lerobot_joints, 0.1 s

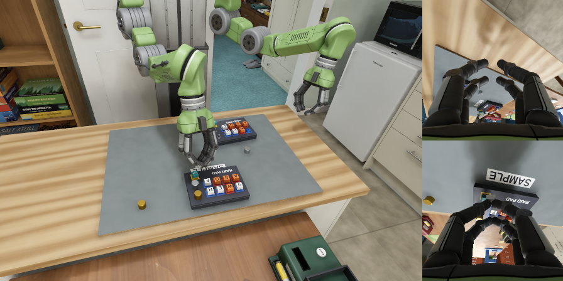R joints -18 25 24 65 139 118 52, 648 -20 89, 30 8 -95, -27 96 0, 0, tips 18 -9 147, 18 6 147, -18 5 145, -18 -6 145. L joints 34 -11 76 49 134 149 -57, 469 388 112, 13 -20 -97, 84 54 0, 14, tips 18 15 147, 18 -15 147, -18 -15 147, -18 15 147. Torso joints 728. Base. Camera 1118 -107 546, -76 18 -63, 20 98 4
{"right_j1.pos": -17.7, "right_j2.pos": 24.7, "right_j3.pos": 24.2, "right_j4.pos": 65.1, "right_j5.pos": 139.3, "right_j6.pos": 118.0, "right_j7.pos": 52.0, "right_grip.pos": 0, "right_thumb_x.pos": 18.1, "right_thumb_y.pos": -9.5, "right_thumb_z.pos": 146.7, "right_index_x.pos": 18.4, "right_index_y.pos": 6.5, "right_index_z.pos": 147.3, "right_middle_x.pos": -18.4, "right_middle_y.pos": 4.6, "right_middle_z.pos": 145.5, "right_ring_x.pos": -18.4, "right_ring_y.pos": -5.9, "right_ring_z.pos": 145.3, "left_j1.pos": 34.1, "left_j2.pos": -11.3, "left_j3.pos": 75.6, "left_j4.pos": 49.1, "left_j5.pos": 134.1, "left_j6.pos": 149.0, "left_j7.pos": -56.6, "left_grip.pos": 11, "left_thumb_x.pos": 18.0, "left_thumb_y.pos": 15.0, "left_thumb_z.pos": 146.5, "left_index_x.pos": 18.4, "left_index_y.pos": -15.3, "left_index_z.pos": 146.7, "left_middle_x.pos": -18.4, "left_middle_y.pos": -14.9, "left_middle_z.pos": 146.8, "left_ring_x.pos": -18.4, "left_ring_y.pos": 15.0, "left_ring_z.pos": 146.6, "t1.pos": 728.0, "forward.pos": 0.0, "left.pos": 0.0, "turn_left.pos": 0.0}

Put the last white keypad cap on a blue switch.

{"right_j1.pos": -21.8, "right_j2.pos": 20.2, "right_j3.pos": 28.0, "right_j4.pos": 68.1, "right_j5.pos": 141.4, "right_j6.pos": 122.0, "right_j7.pos": 37.1, "right_grip.pos": 0, "right_thumb_x.pos": 18.1, "right_thumb_y.pos": 7.5, "right_thumb_z.pos": 138.7, "right_index_x.pos": 18.4, "right_index_y.pos": -18.5, "right_index_z.pos": 133.2, "right_middle_x.pos": -18.4, "right_middle_y.pos": -15.3, "right_middle_z.pos": 134.5, "right_ring_x.pos": -18.4, "right_ring_y.pos": 13.8, "right_ring_z.pos": 134.4, "left_j1.pos": 34.1, "left_j2.pos": -11.3, "left_j3.pos": 75.6, "left_j4.pos": 49.2, "left_j5.pos": 134.1, "left_j6.pos": 149.0, "left_j7.pos": -56.6, "left_grip.pos": 12, "left_thumb_x.pos": 18.0, "left_thumb_y.pos": 15.7, "left_thumb_z.pos": 146.3, "left_index_x.pos": 18.4, "left_index_y.pos": -15.6, "left_index_z.pos": 146.8, "left_middle_x.pos": -18.4, "left_middle_y.pos": -14.8, "left_middle_z.pos": 147.1, "left_ring_x.pos": -18.4, "left_ring_y.pos": 15.1, "left_ring_z.pos": 147.1, "t1.pos": 728.0, "forward.pos": 0.1, "left.pos": 0.1, "turn_left.pos": 0.0}
